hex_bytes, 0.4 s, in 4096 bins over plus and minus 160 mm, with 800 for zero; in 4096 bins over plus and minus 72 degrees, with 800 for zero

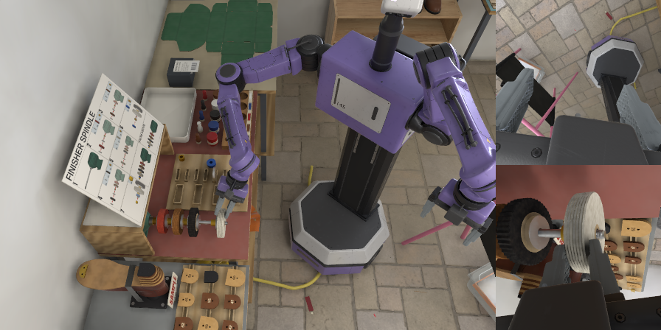R -130 1204 656, -39 84 -38, 92 34 -19, 25. L 421 854 422, 0 100 0, -73 0 69, 94. Camera 1347, -3 82 57, 100 4 0

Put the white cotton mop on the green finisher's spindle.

7FE7D1813800800800E6D800800800800800800000
